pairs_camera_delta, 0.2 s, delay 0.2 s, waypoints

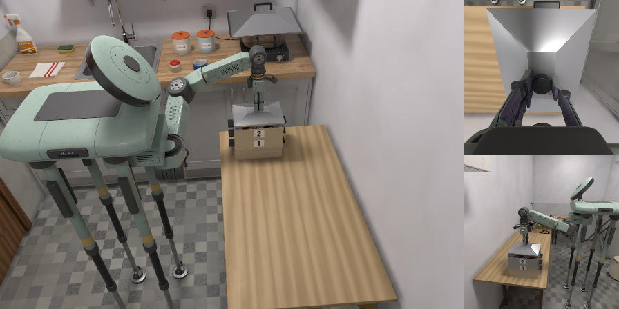R 120 -230 1649, 5 75 66, -5 -66 75, 32. Base. Camera 1311, -4 -75 -66

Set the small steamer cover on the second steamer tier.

position x=-3 y=+2 z=+13 rotation rx=+0.1 ry=-0.3 rz=-0.2 grip=-32 | base forward=+0 left=+0 turn_left=+0.0
